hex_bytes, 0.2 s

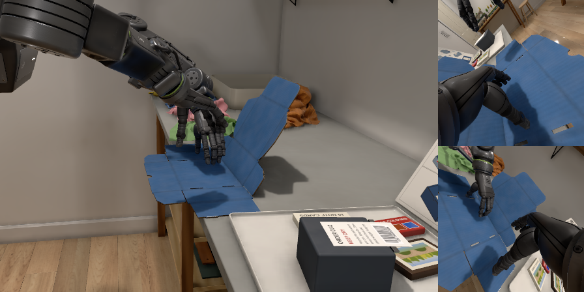R -37 247 908, 13 99 11, 72 -16 67, 81, tips 13 -11 103, 18 90 104, 3 89 106, -11 90 102, -23 88 86. L -30 353 1099, 0 100 -4, -35 4 94, 81, tips 13 11 103, 18 -90 104, 3 -89 106, -11 -90 102, -24 -88 86. Base. Camera 390, 1 28 96, 100 -3 0

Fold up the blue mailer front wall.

A4778E90E7077FB81B0008008008008008008008008008008008008008008008007FF8098957FE80280D013800800800800800800800800800800800800800800800800800800
